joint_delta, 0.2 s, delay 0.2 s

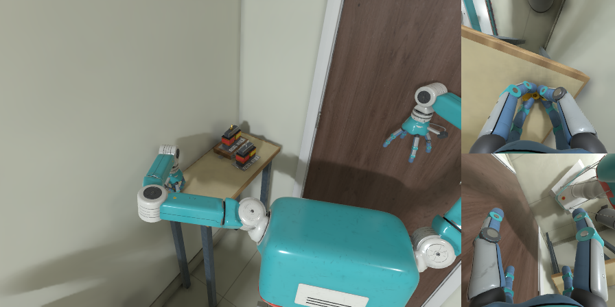R joints 152 65 -117 87 139 -98 -49, 415 -246 307, 0 0 -100, 0 100 0, 126, tips 0 -73 123, 72 0 123, 0 72 123, -72 0 123. L joints 122 127 -124 100 -83 85 127, 281 639 13, -1 0 -100, -69 73 0, 12, tips 0 7 124, 12 0 124, 0 -18 124, -15 0 123. Torso joints 316. Base. Camera -582 185 986, 76 18 -63, 22 -97 0

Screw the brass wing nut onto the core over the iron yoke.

R500499500499500500500500 L499501499501501499500488t500491495i487500493m500514494r512500494 B500500500
